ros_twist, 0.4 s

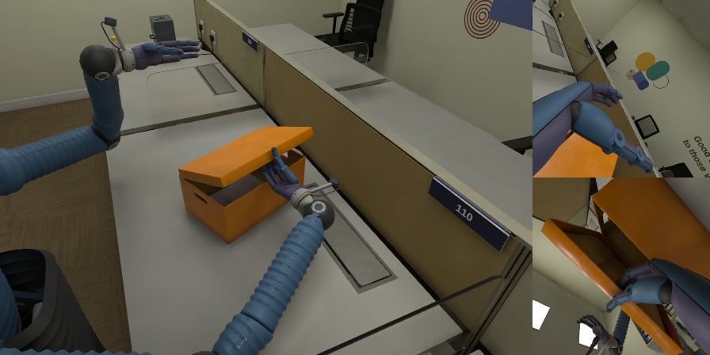R 870 106 272, -19 69 70, -14 69 -71, 17, tips 15 27 144, 23 57 142, 6 59 143, -10 57 137. L 697 301 547, 88 -47 5, -47 -86 21, 116, tips 15 27 139, 23 -111 142, 6 -111 142, -11 -112 137. Camera 507 -721 877, 30 73 -61, 92 -39 -1

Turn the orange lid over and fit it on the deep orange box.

right_twist: {linear: {x: 0.008, y: -0.008, z: -0.028}, angular: {x: -0.30, y: -0.05, z: 0.26}}
right_gripper: {position: 0.019}
right_thumb: {thumb_x: 0.000, thumb_y: 0.000, thumb_z: 0.000}
right_index: {index_x: 0.000, index_y: -0.002, index_z: 0.000}
right_middle: {middle_x: 0.000, middle_y: -0.003, middle_z: 0.000}
right_ring: {ring_x: 0.000, ring_y: 0.000, ring_z: 0.000}
left_twist: {linear: {x: 0.001, y: 0.001, z: 0.001}, angular: {x: 0.00, y: 0.00, z: 0.00}}
left_gripper: {position: 0.116}
left_thumb: {thumb_x: 0.000, thumb_y: 0.000, thumb_z: 0.000}
left_index: {index_x: 0.000, index_y: 0.000, index_z: 0.000}
left_middle: {middle_x: 0.000, middle_y: 0.000, middle_z: 0.000}
left_ring: {ring_x: 0.000, ring_y: 0.000, ring_z: 0.000}
